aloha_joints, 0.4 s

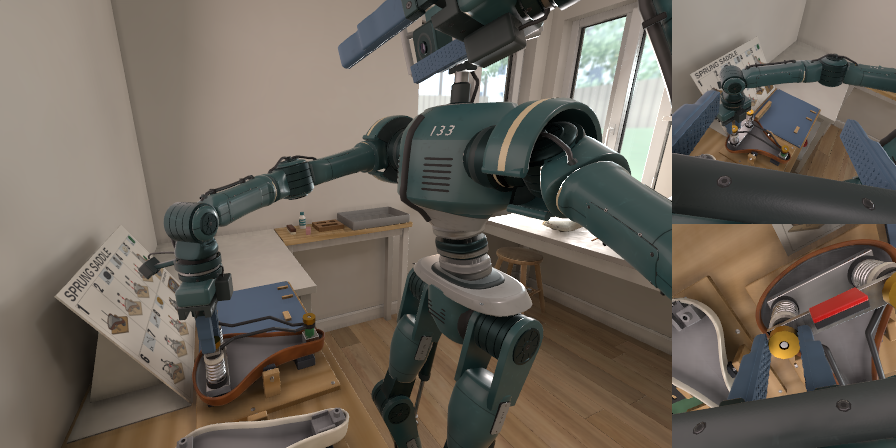R joints 80 -7 -86 40 80 -85 -119, 567 36 145, 0 1 -100, -24 -97 -1, 26. L joints 47 59 14 118 -58 87 -10, 348 245 549, 37 -87 -32, -92 -38 -2, 110. Torso joints 483. Base. Camera 538 553 480, -36 -89 -28, -92 38 -2
[0.820, 1.029, 0.242, 2.055, -1.011, 1.514, -0.171, 1.00, 1.392, -0.119, -1.498, 0.706, 1.396, -1.490, -2.075, 0.24, 0.483, 0.000, 0.000, 0.000]

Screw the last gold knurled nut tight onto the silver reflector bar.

[0.813, 1.027, 0.247, 2.056, -1.013, 1.515, -0.174, 1.00, 1.379, -0.128, -1.467, 0.688, 1.366, -1.503, -1.186, 0.14, 0.484, 0.000, 0.000, 0.000]
